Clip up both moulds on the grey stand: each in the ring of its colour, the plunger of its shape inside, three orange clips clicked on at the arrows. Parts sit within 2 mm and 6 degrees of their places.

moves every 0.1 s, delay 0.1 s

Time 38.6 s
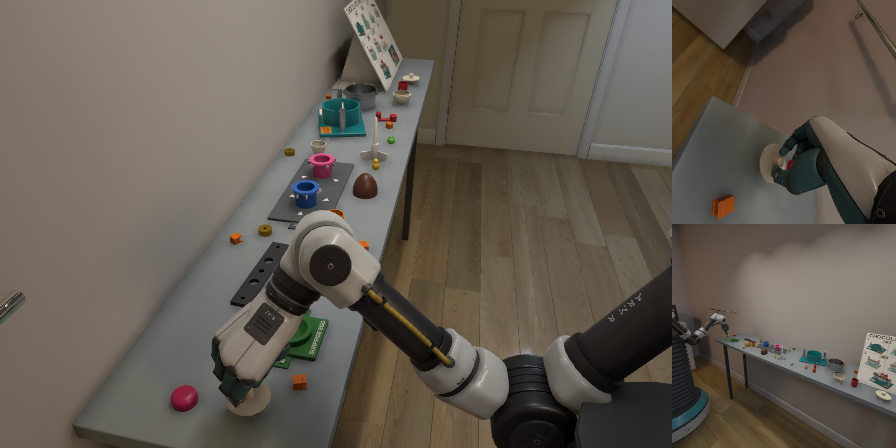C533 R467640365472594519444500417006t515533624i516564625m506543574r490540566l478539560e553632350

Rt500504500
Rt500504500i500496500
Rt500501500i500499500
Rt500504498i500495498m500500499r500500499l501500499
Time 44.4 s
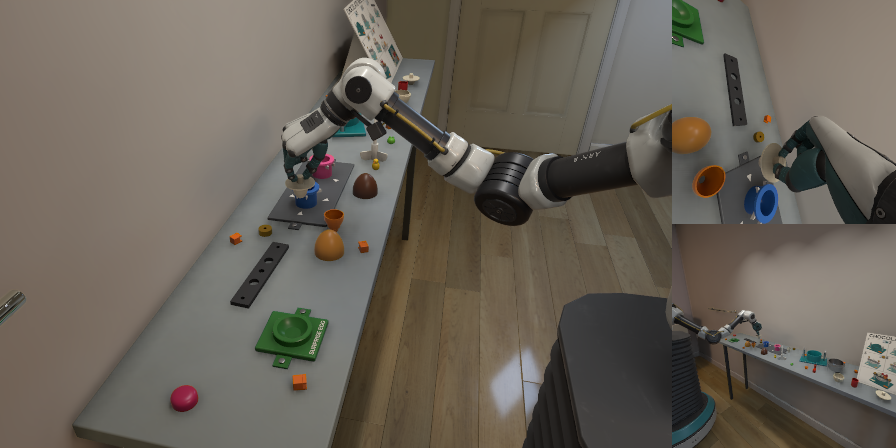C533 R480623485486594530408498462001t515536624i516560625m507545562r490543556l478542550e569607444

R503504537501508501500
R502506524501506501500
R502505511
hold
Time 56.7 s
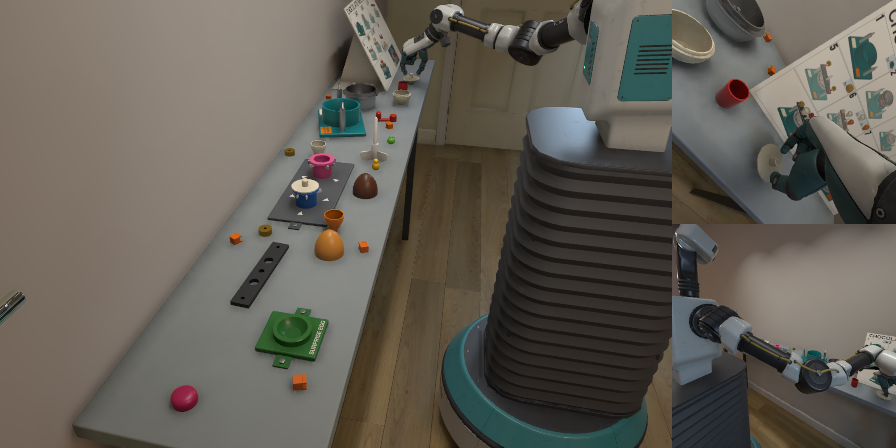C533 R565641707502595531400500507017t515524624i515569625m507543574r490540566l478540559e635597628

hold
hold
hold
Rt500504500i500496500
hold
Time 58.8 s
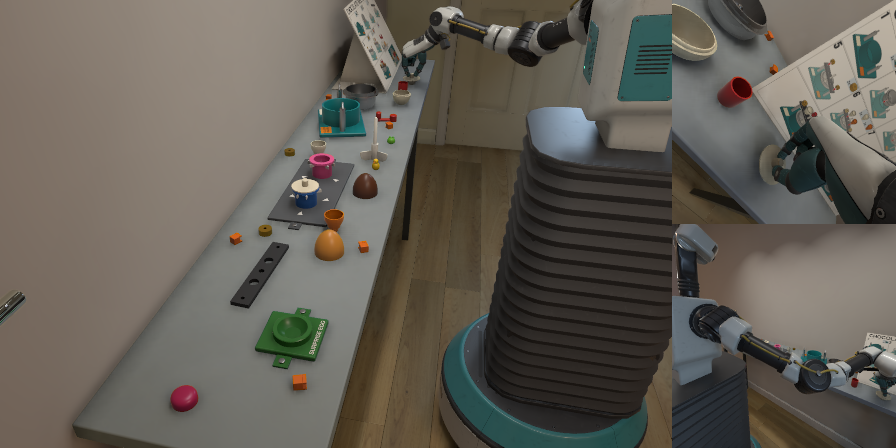C533 R565642707502595531400500507002t515533624i516557625m507544569r490540561l479540555e635598628

hold
R501497498m500500497r500501498l500501498
R501489497
R500480496500499500500
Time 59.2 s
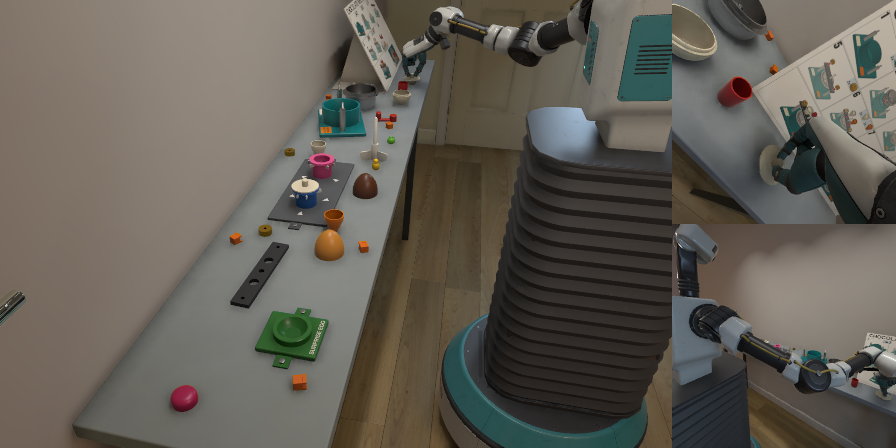C533 R565642707502595531400500507002t515533624i516557625m507544565r490540558l479541552e636597628

R496470489500498500500m500501498r500501499l500501498
R491466479500498500500
R484468467500497500500
R480474460500496500500r499501499
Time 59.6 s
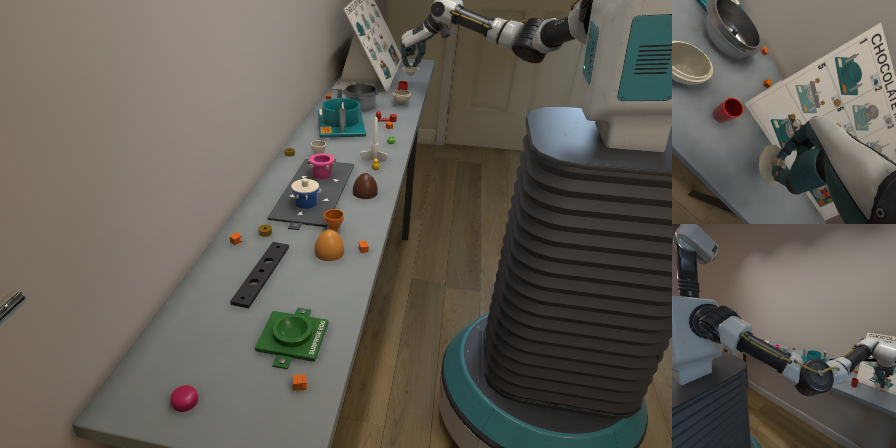C533 R561630700501595531400500504003t515533624i516557625m507545563r490541557l478542551e640596629

R479481458500496500500
R480487459500497500500
R483491467499498500500
R488494476499498500500
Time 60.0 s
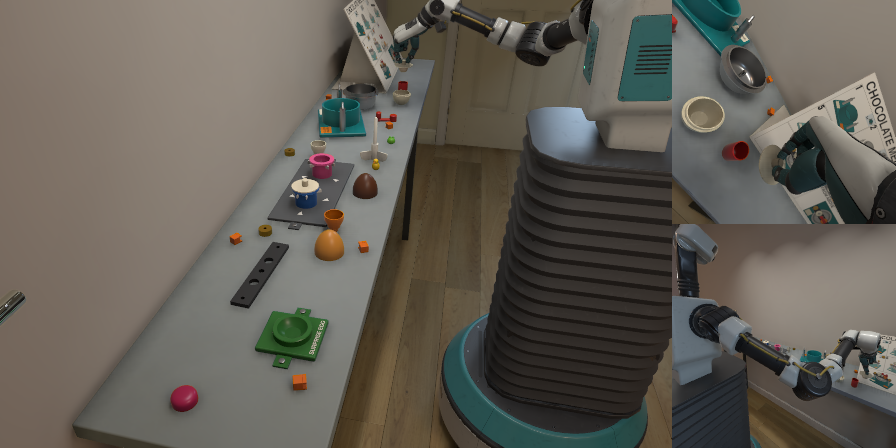C533 R553625685500595531400500499003t515533624i516557625m507545563r490542556l478542551e640599628

R494496487
R499498494
hold
hold
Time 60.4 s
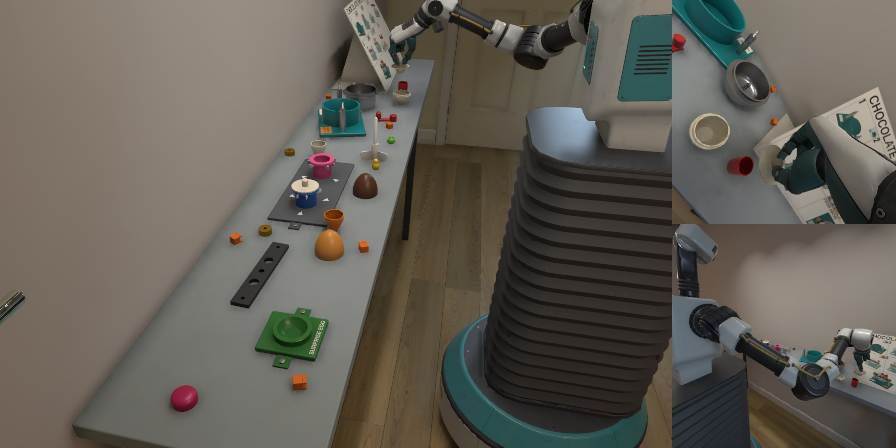C533 R551624682499595531400500498003t515533624i516557625m507545563r490542556l478542551e639600627

hold
hold
hold
R500498500
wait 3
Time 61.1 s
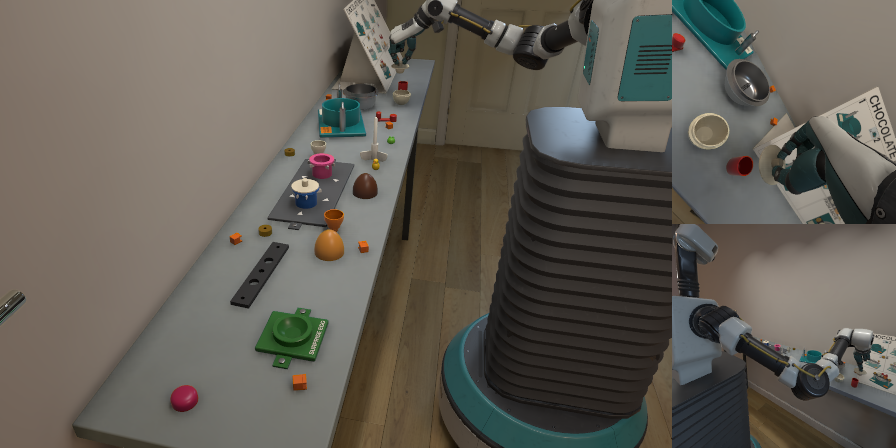C533 R551624682499595531400500498003t515533624i516557625m507545563r490542556l478542551e639600627

hold
B500506500
B500517500
B501530499
B501540499
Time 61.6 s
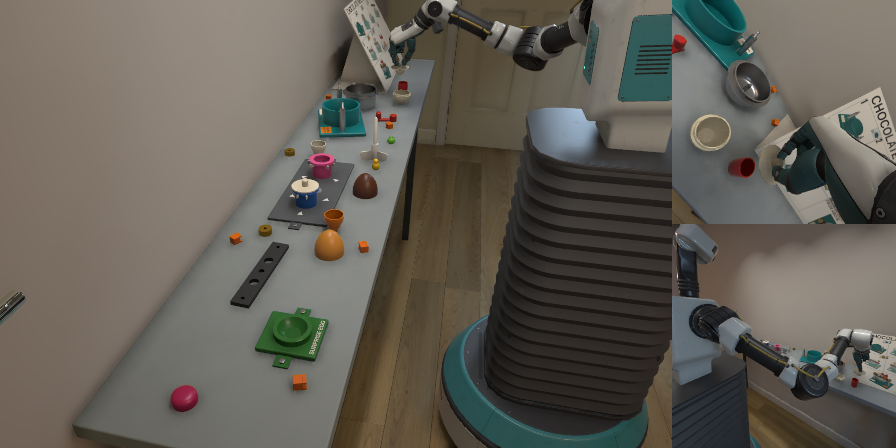C533 R550625679499595530400500498003t515533624i516557625m507545563r490542556l478542551e637600620

B502549499
B502557500
B502561499
B501563499
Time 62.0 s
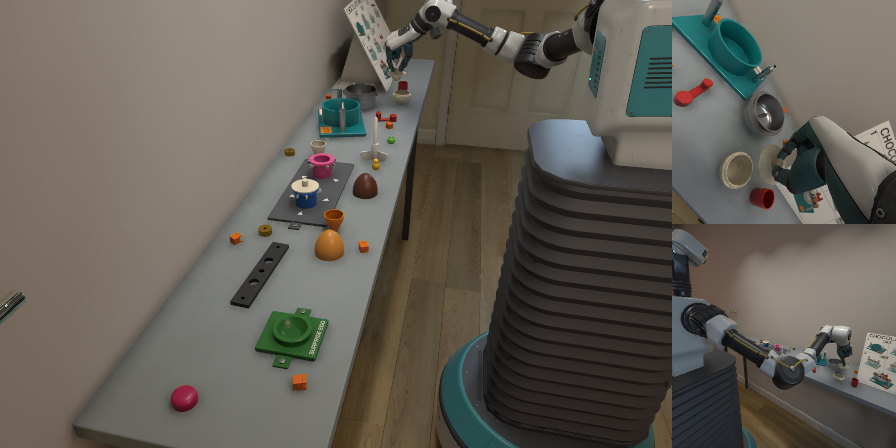C533 R544624656500595531400500498003t515533624i516557625m507545563r490542556l478542551e631600597

B502564499
B502562499
R501498499 B502557499
B501550500
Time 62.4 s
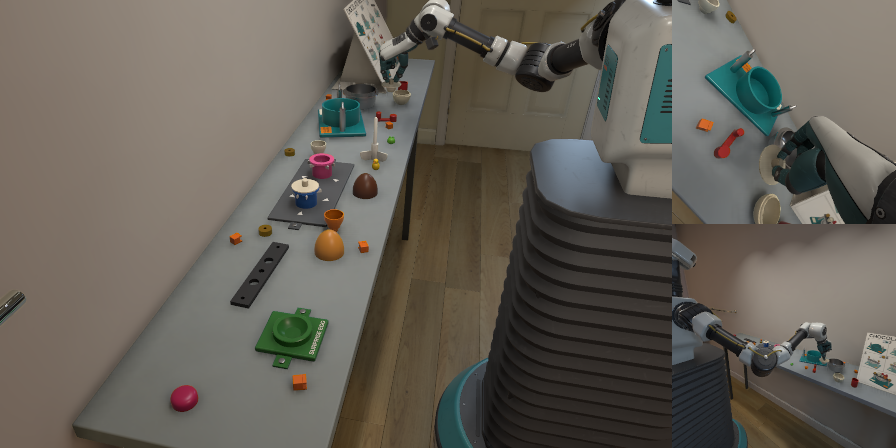C533 R537624629500595531400500499003t515533624i516557625m507545563r490542556l478542551e624600571

B501542500
B501531499
B500521499
Rt502512497i501490497r500501499 B500509500
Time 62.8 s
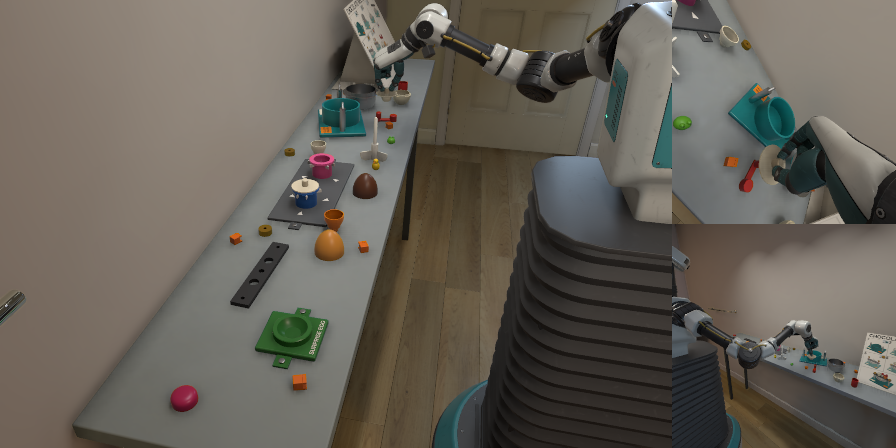C533 R533624613500595531400500499003t515533624i516557625m507545563r490542556l478542551e621600557

hold
hold
hold
hold
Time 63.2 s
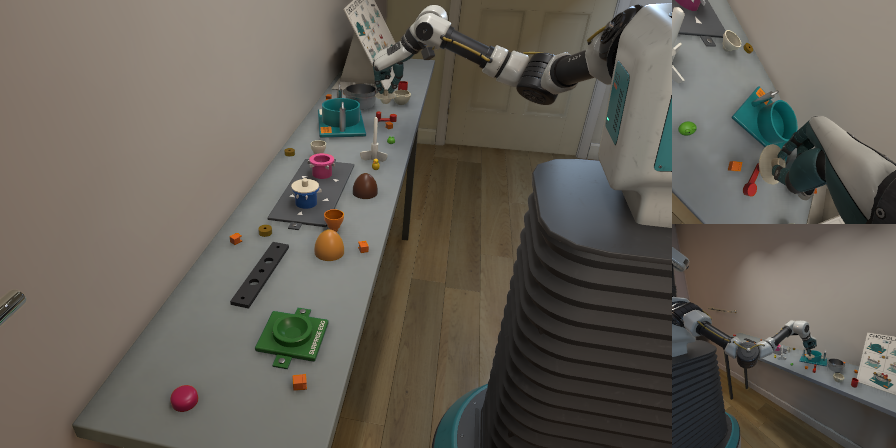C533 R533625613500595531400500499002t516534624i516558626m507545563r490543556l478542550e621600557

hold
hold
hold
hold
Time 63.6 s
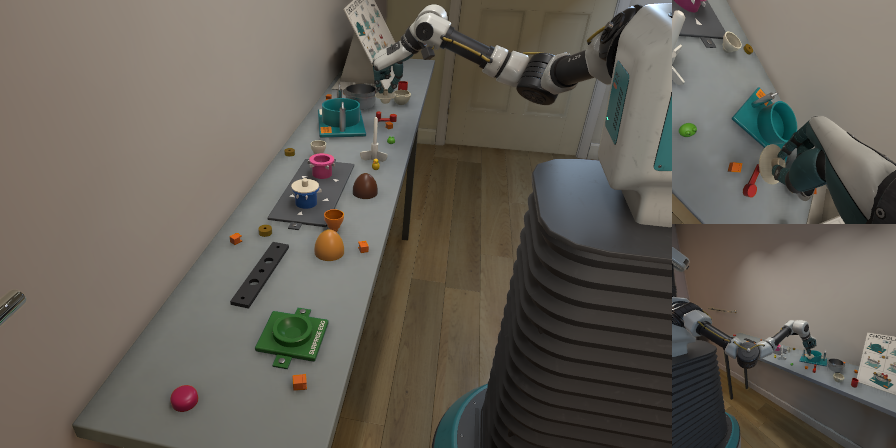C533 R533624612500595531400500499002t516534624i516558626m507545563r490543556l478542550e621600557

hold
hold
R496497489500499500500t501510497i502488496
R490497478500498500500
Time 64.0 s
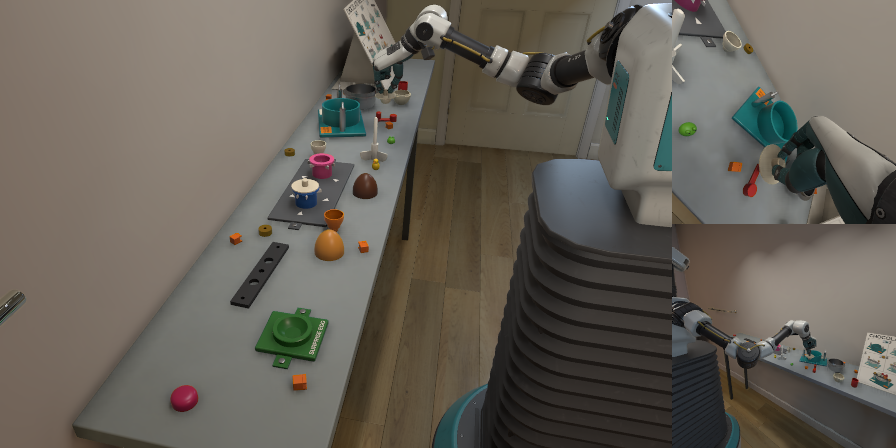C533 R533624612500595531400500499002t516534624i516558626m507545563r490543556l478542550e620600557

R483498465500497500500
R478498457500496500500
R474498451500495500500
R472497448500495501500
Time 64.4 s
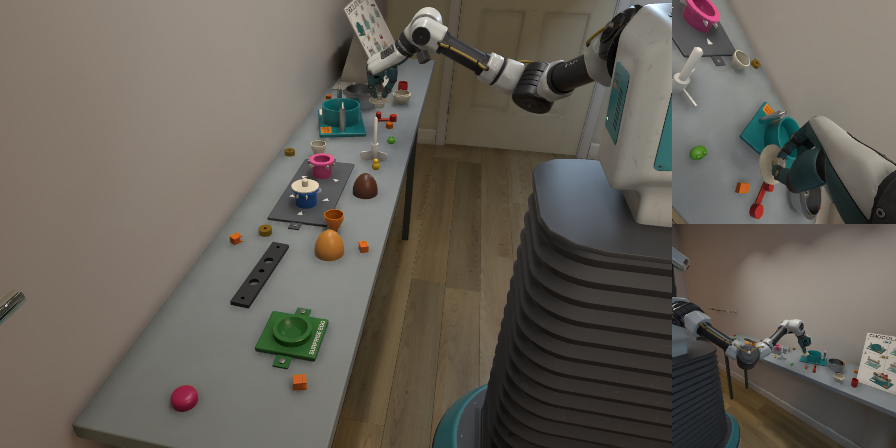C533 R525624599498595531400500494002t516534624i516558626m507545563r490543556l478542550e614608551

R473498447500495501500
R473498447500495500500
R473498448500495500500
R472498448500495500500
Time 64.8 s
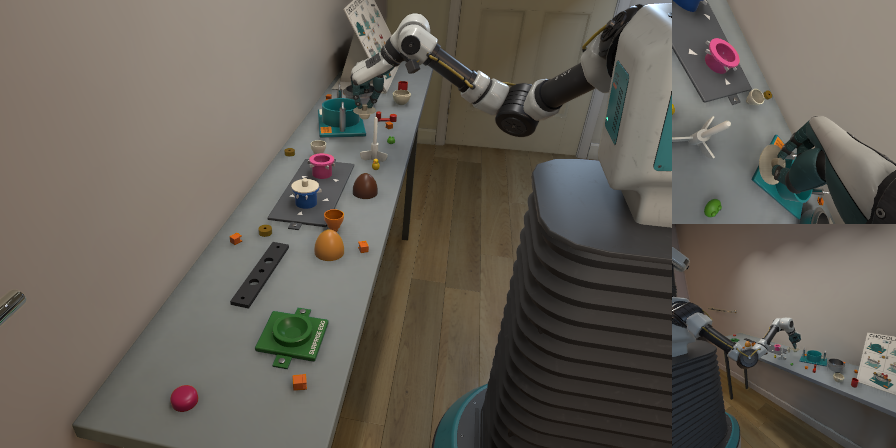C533 R514624578495595530401499487002t516534624i516558626m507545563r490543556l478542550e600617538

R473499448500495500500
R473499448500495500500
R473499448500495501500
R473500449501495501500
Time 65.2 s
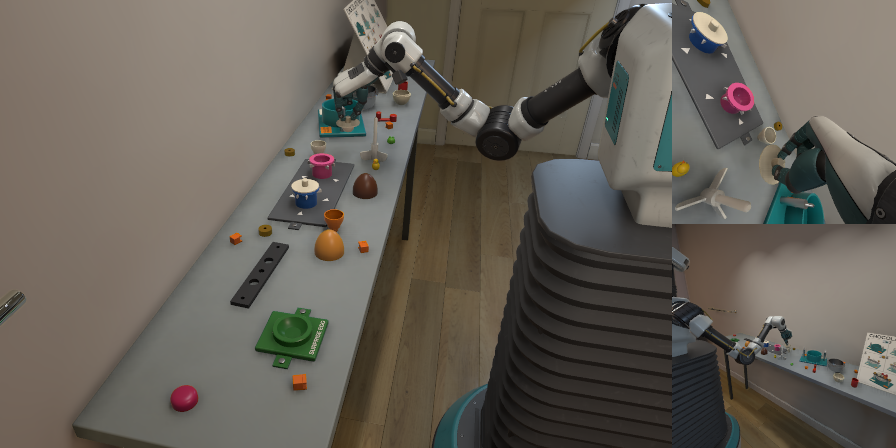C533 R502624558493595530402499480002t516534624i516558626m507545563r490543556l478542550e586622520

R473501449500495500500
R476503452500495500500
R481505462500496500500
R487507474
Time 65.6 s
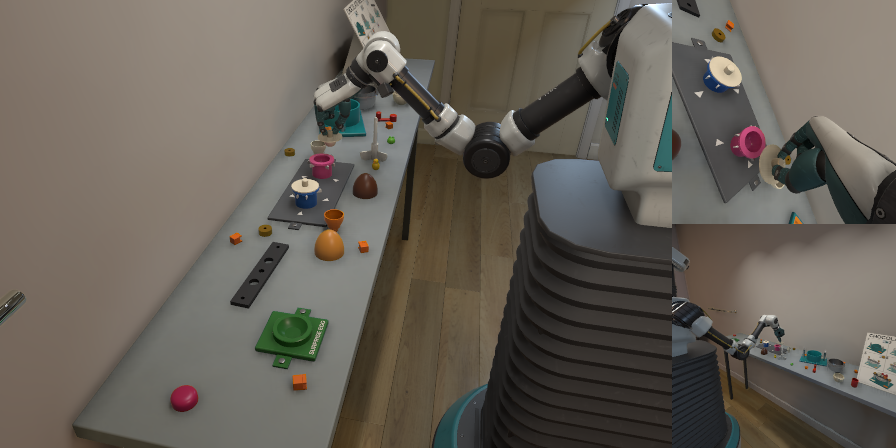C533 R491626538491595530404499474002t516534624i516558626m507545563r490543556l478542550e577622502

R493505486500499501500
hold
hold
hold
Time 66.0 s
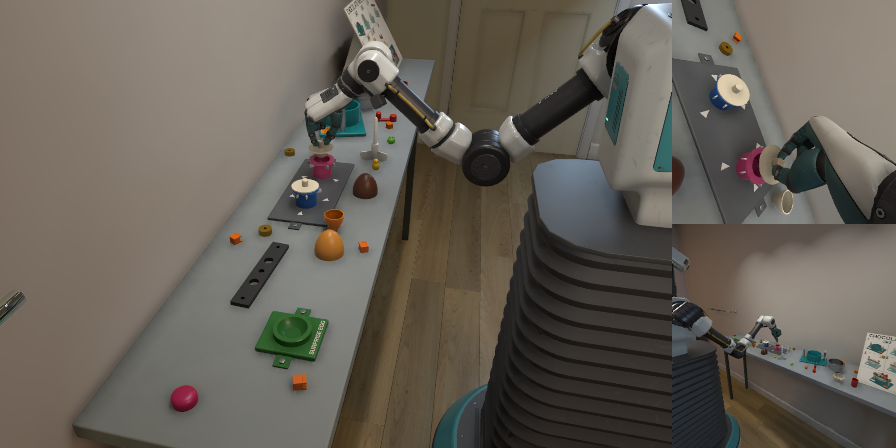C533 R488628533490595530404498472002t516534624i516558626m507545563r490543556l478542550e576623499

hold
R501504500500500501500t500510497
R502510500499500502500
R502513500
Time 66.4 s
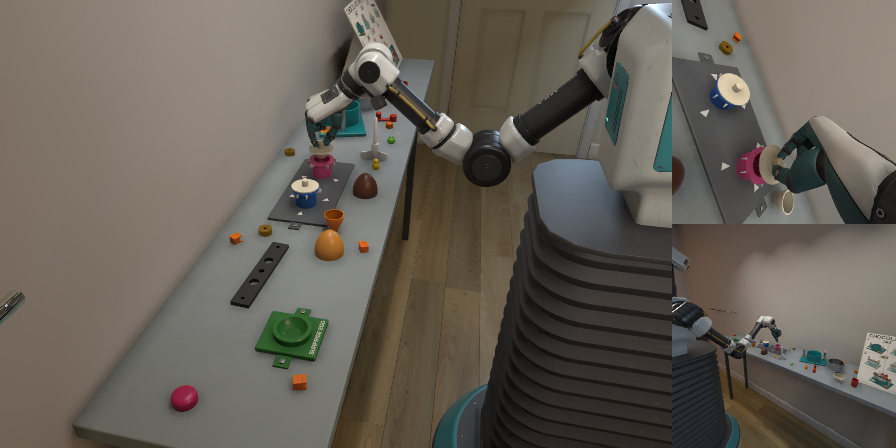C533 R489630534489595529404497472002t515534624i516558626m507545563r490543556l478542550e578624499

R501511499
R501508498
R501505498
R500502499
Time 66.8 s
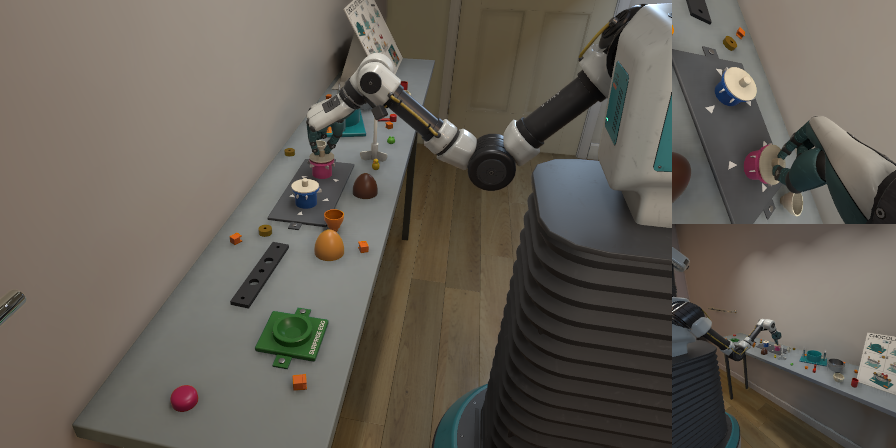C533 R489634534488595529404496472002t515534624i516558626m507545563r490543556l478542550e580626499

hold
hold
hold
Rt500505499i501494498
Rt500501500i500499500
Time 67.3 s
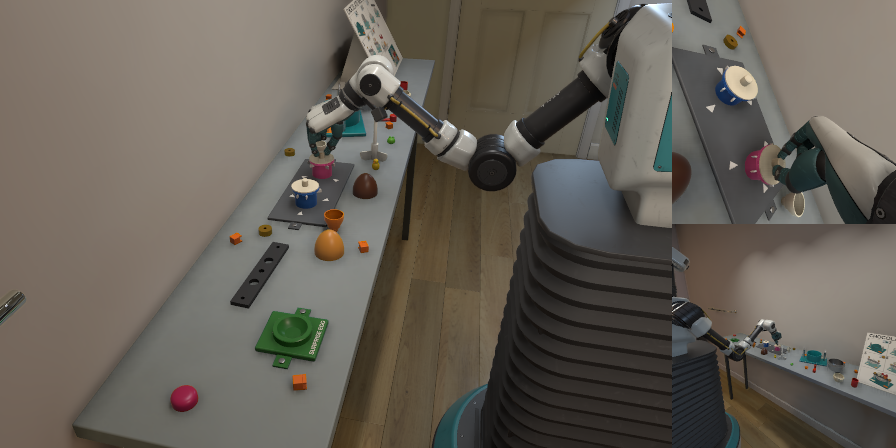C533 R489635534488595529404496472002t515534624i516558626m507545563r490543556l478542550e580626499

Rt500498500i500502500
Rt500496500i499504500
Rt500493499i499509499m500500502r500499502l500499501
Rt500494500m500499505r500498506l501498505
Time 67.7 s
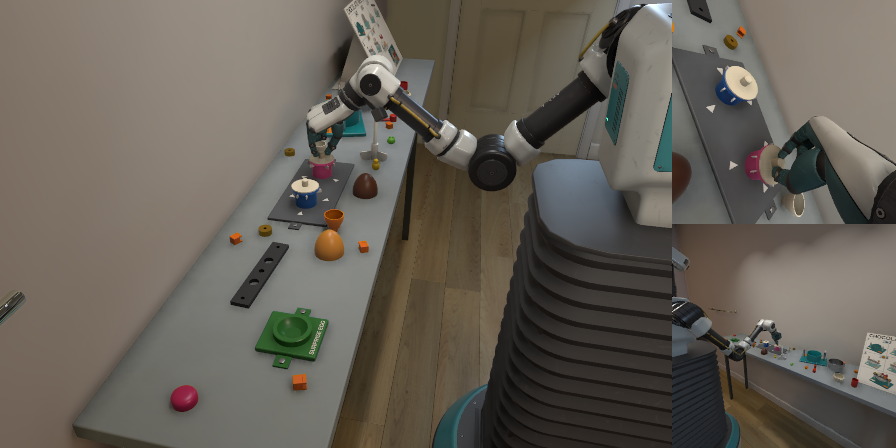C533 R489635534488595529404496472007t515530624i515561626m507545563r490543556l478542550e580626499

Rt500498500i500504500m500499504r500499504l500499504
Rm499499506l501498504
R503494501t500498500i500502500m499500505r500499505l500499504
R505487506501499500500m500500505l501499504
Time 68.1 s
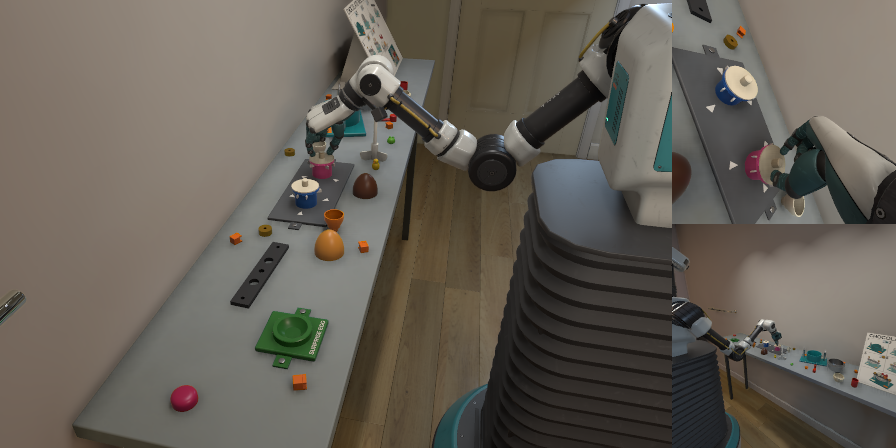C533 R489635534488595529404496472013t515527624i515567626m506543570r490541560l478539555e580626499

R511482516m500500502r500499504
R519482528500498500500m500500502r500500502l500500502
R526486538500498499500l500500501
R529489544500498499500
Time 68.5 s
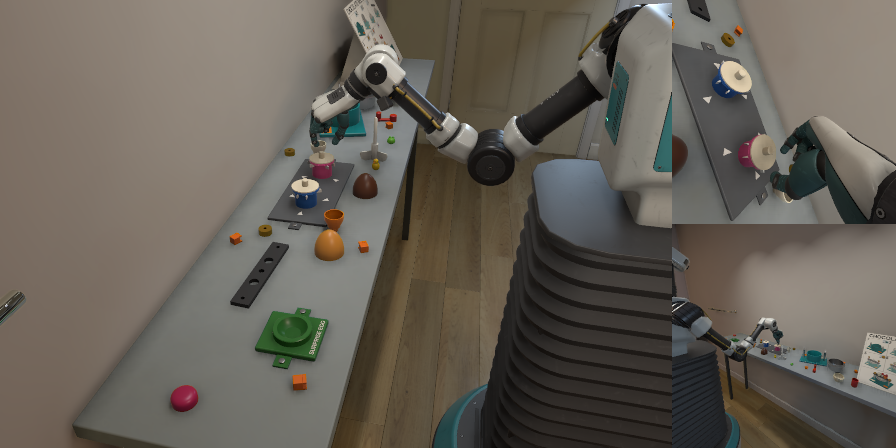C533 R494629542488595529405496471017t515524624i515569625m506543573r490540566l479539559e584625511

R530492545500498500500
R530494545500497500500
R530495545501497499500
R530496546501498499500
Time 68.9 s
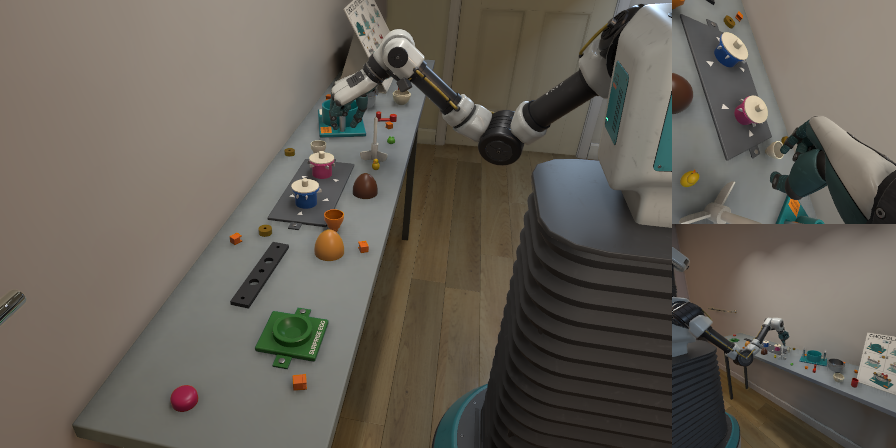C533 R506627561487595529406497467017t515524624i515570625m506543574r490540566l479539560e598621532

R530498545500498499500
R530498546500497500500
R530500546500497500500
R530501546501498500500
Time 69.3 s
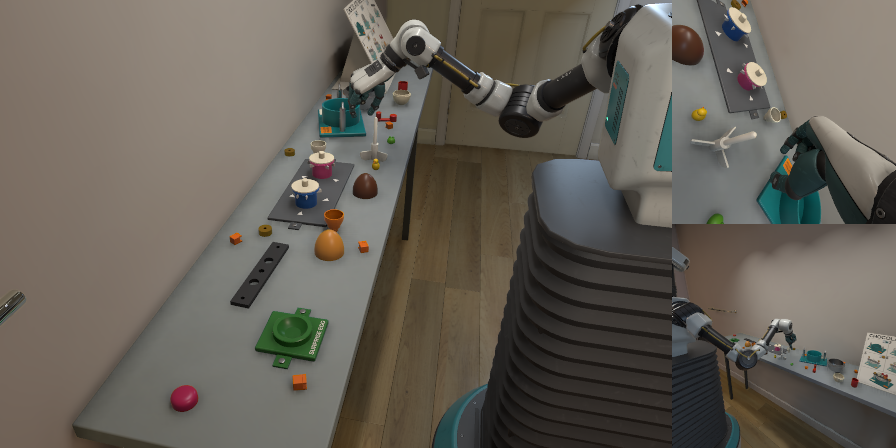C533 R518627579487595529407499464017t515524624i515570625m506543574r490540566l479539560e615610549

R530503545501498499500
R530505545500498499500
R529510544500498500500
R527516540501497500500
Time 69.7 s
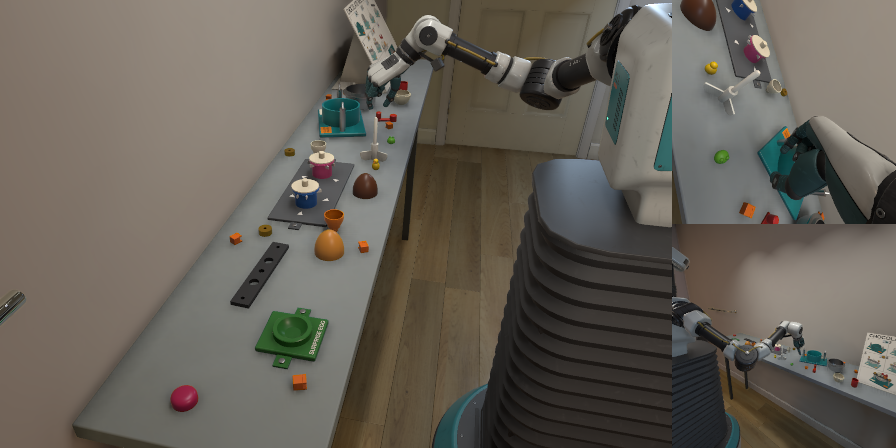C533 R530629598487595529408500461017t515524624i515570625m506543574r490540566l479539560e626599558

R521521530
R512523516
R505518505500499500500
R502508500
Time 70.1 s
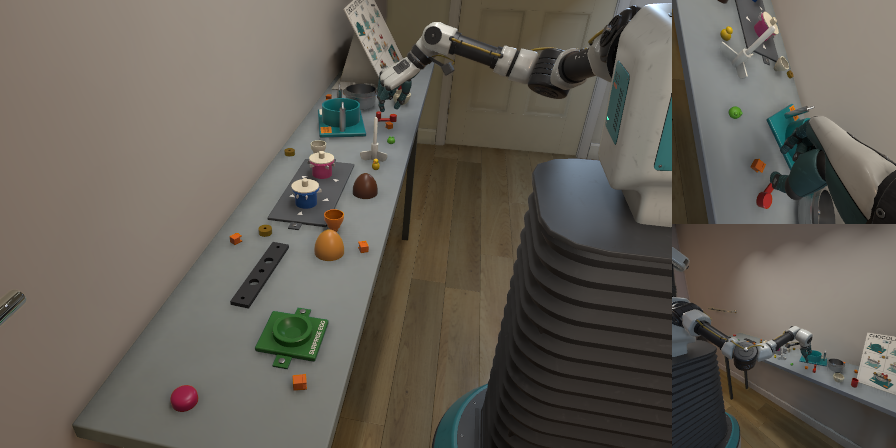C533 R537638609487595529409500459017t515524624i515570625m506543574r490540566l479539560e627598558

hold
hold
hold
R501506498
R501513498
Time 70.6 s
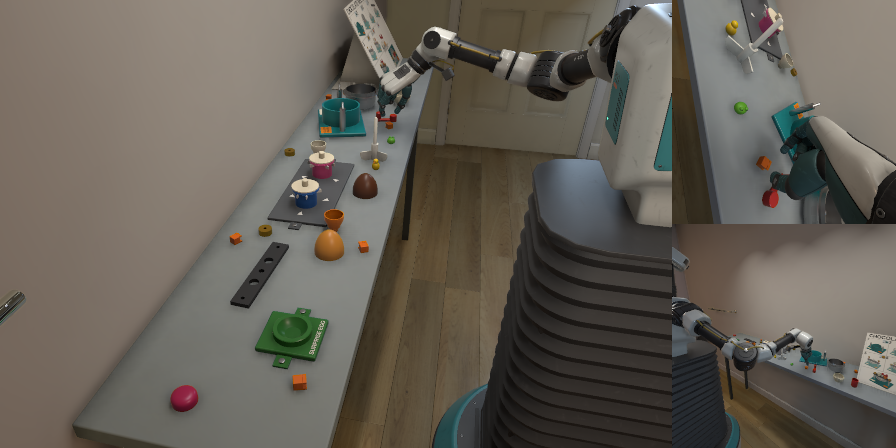C533 R537640609486595529409500458017t515524624i515570625m506543574r490540566l479539560e627599558

R501517498
R501514498
R501511498
R501506499
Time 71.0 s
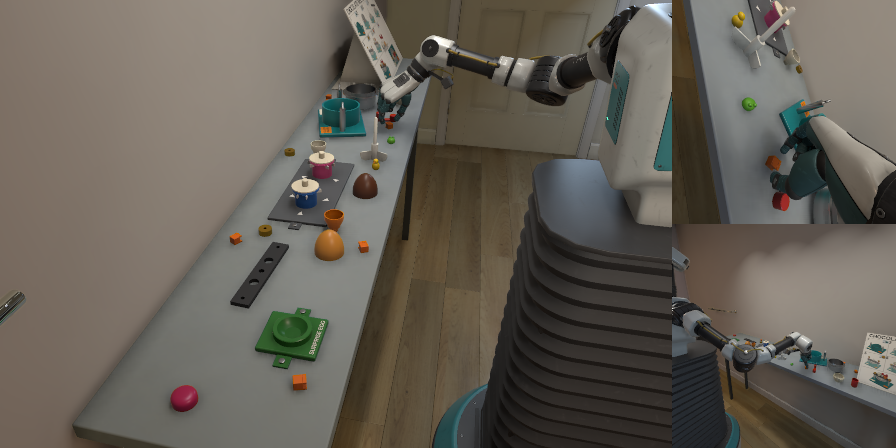C533 R537647609487595529409500458017t515524624i515570625m506543574r490540566l479539560e626602556

R501503499
hold
hold
Rt500505500i500495500
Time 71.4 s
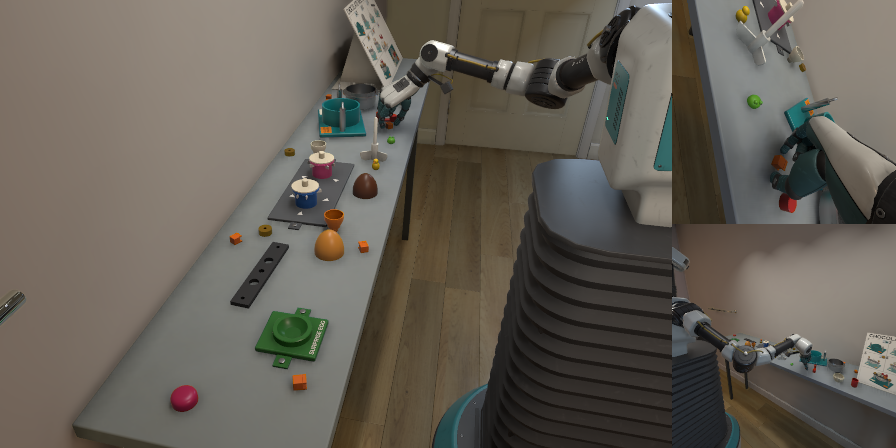C533 R537648609487595529409500458017t515524624i515570625m506543574r490540566l479539560e625603556

hold
Rt500505500i500495500
Rt500504500i500494500
Rt500504500
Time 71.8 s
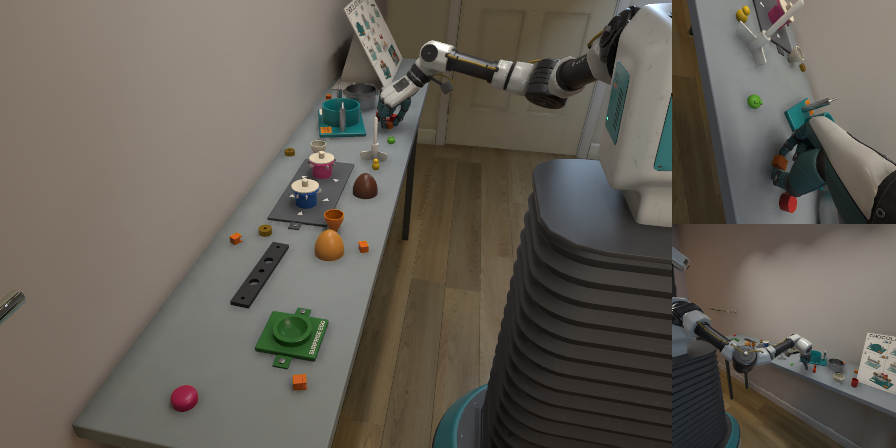C533 R537648609487595529409500458009t515529624i515564626m506543574r490540566l479539560e625603556

Rt500504500i500494500
Rt500504500i501494500
Rt501502499i501496499
Rt501508497i501492496m500500499r500500498l500501498
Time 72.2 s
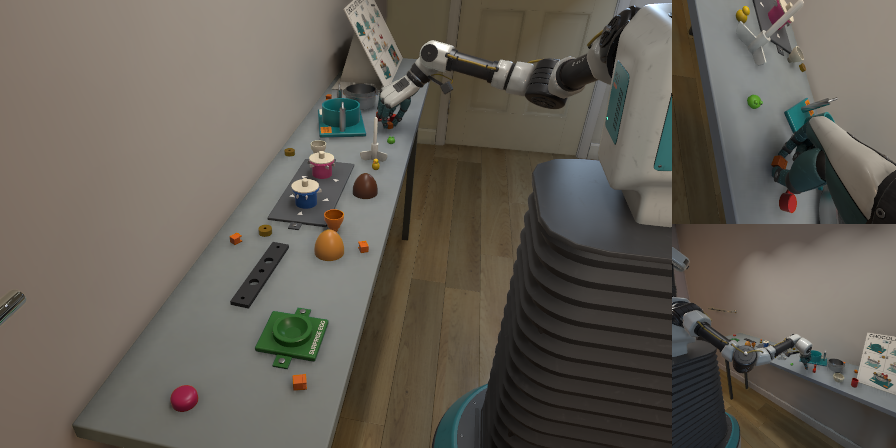C533 R537648609486595529409500458005t515532625i516560626m506543574r490540566l479539560e625603556

Rt501514496i502487495m500500497r500500497l501500497
Rt501515495i502487495r500500497l501501497
Rm500500497r500500497l501501497
Rm500500497r500500497
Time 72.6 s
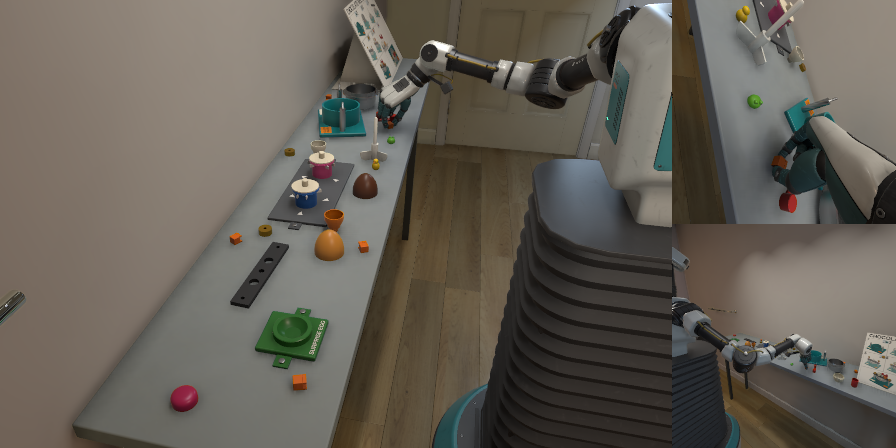C533 R537648609487595529409500458003t515533624i516559625m506544571r490540563l479540556e625603556

Rt502513496m500500497r500500497l500500498
Rm500500497r500500497l500500498
hold
R500492498m500500497r500501497l500501498
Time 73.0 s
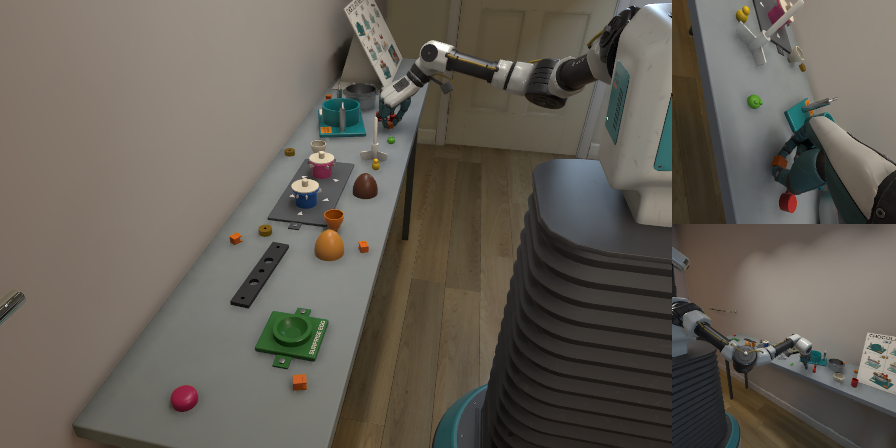C533 R537648609487595529409500458003t515533624i516559625m506544568r490540559l479540554e625603556

R498482498500499500500
R492471495500498500500m500500497l500501498
R484463488500496500500
R476462478500495500500m500501498r500501499
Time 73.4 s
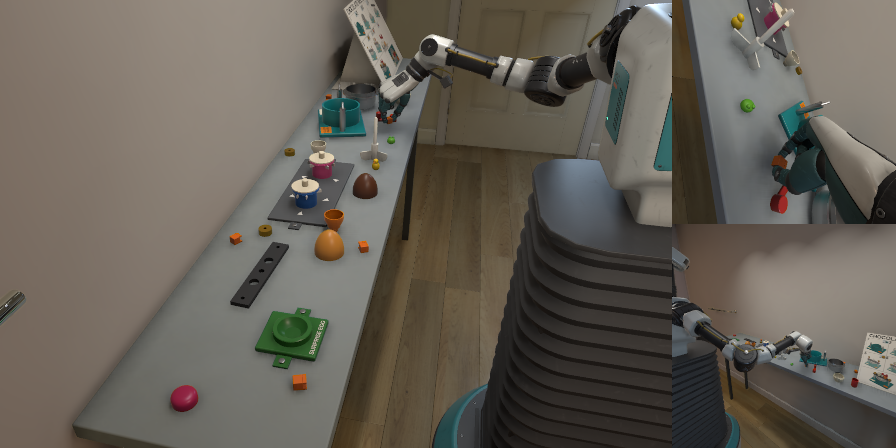C533 R535641608486595528410500456003t515533624i516559625m506544564r490541557l478541551e623601557

R470466468500495499500
R469474461500495499500
R469480456499494500500r499502499
R471484452499494500500
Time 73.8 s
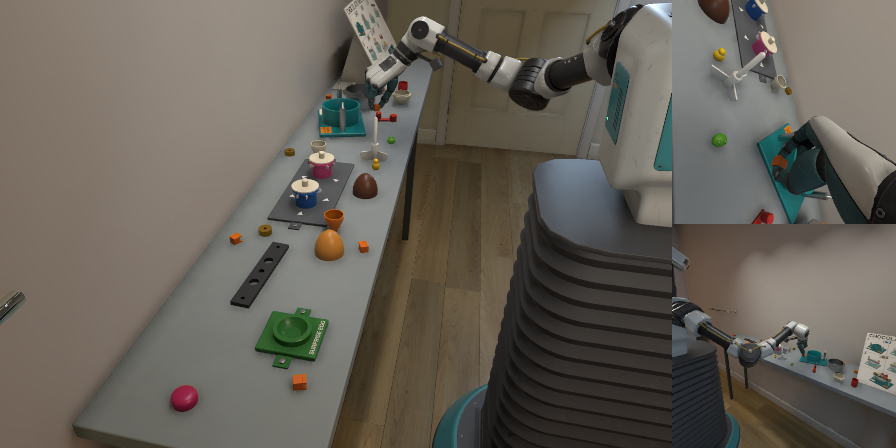C533 R523629595485595527413501450004t515533624i516559625m506545563r490542556l478541551e611604552

R473488451499495500500
R475491449500495500500
R476493448500494500500
R477495448499494500500
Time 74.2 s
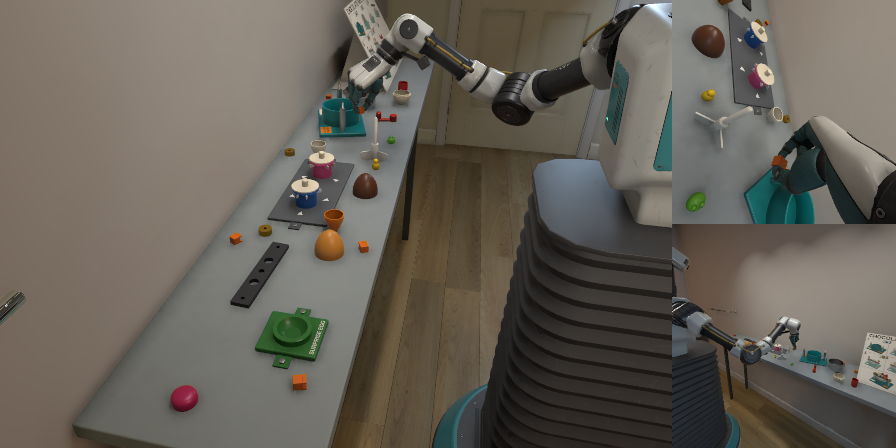C533 R511625576483595525418500443004t515533624i516559625m506545563r490543555l478542551e600611543

R479497447499495500500
R481499445499495500500
R483501444500494500500
R485504446500494500500
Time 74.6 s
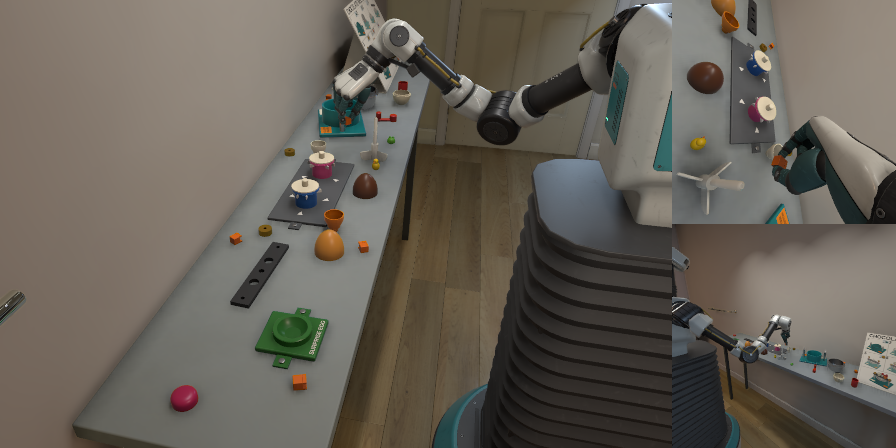C533 R503625554481596523422499437004t515533624i516559625m506545563r490543555l478542551e590618530

R487507445499494500500
R492512447499495500500
R497518450500495500500
R501522461500495500500
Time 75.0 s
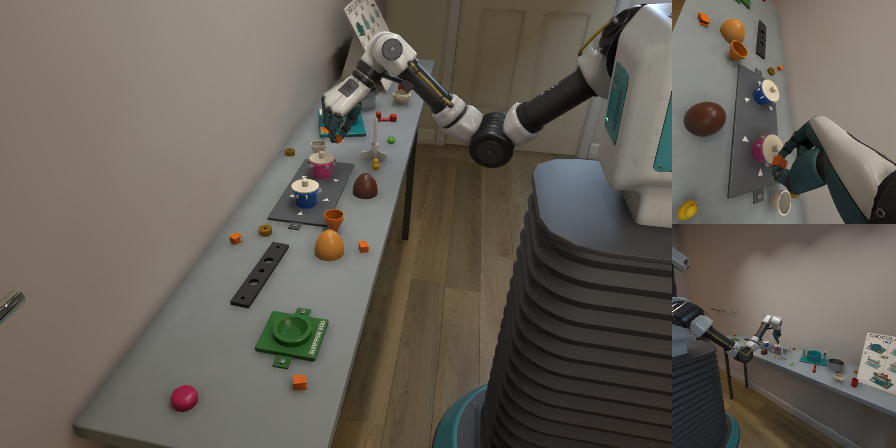C533 R498629533479596521427499432004t515533624i516559625m506545563r490543555l478542551e584625512

R504524477500496500500
R504518491
R502509497
hold
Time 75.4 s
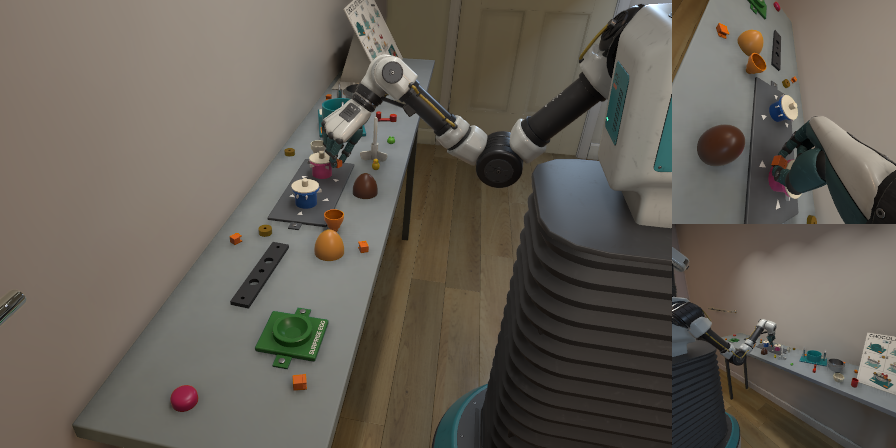C533 R498638525478596520430499428004t515533624i516559625m506545563r490543555l478542551e587629507

R501499499
hold
hold
R499498501
R497497502499499500500
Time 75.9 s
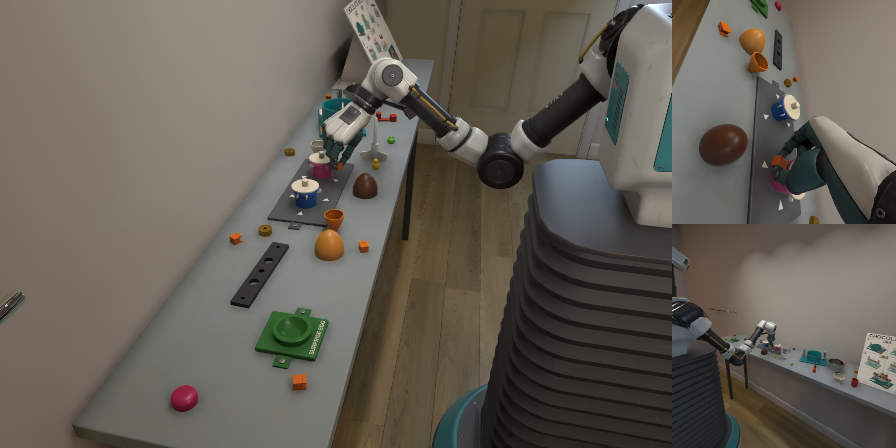C533 R498639525478596520430499428004t515533624i516559625m506545563r490543555l478542551e587628507

R496497503
R496498503
R496498502
R497498502
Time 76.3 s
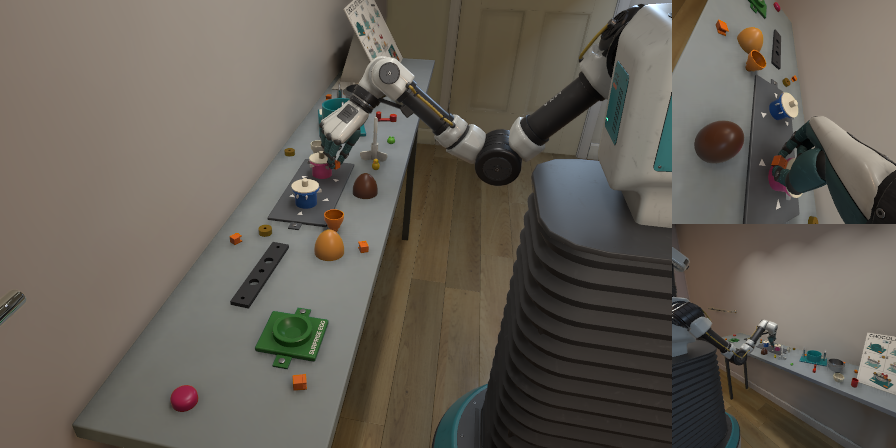C533 R497638527478596519431498428004t515533624i516559625m506545563r490543555l478542551e586627509

R498498502
R499498501
hold
R500498500
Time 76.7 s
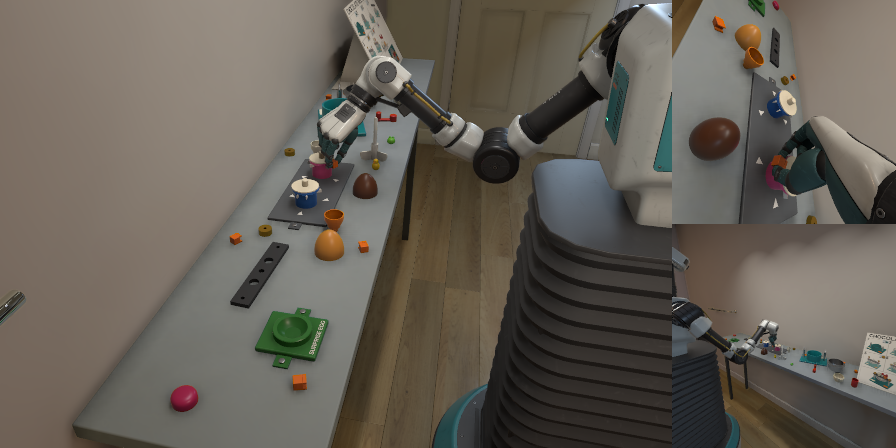C533 R496638527478596518431498428004t516533624i516559625m506545563r490543555l478542551e585626509

hold
hold
Rt500507498i501493498
Rt499500500i500500501
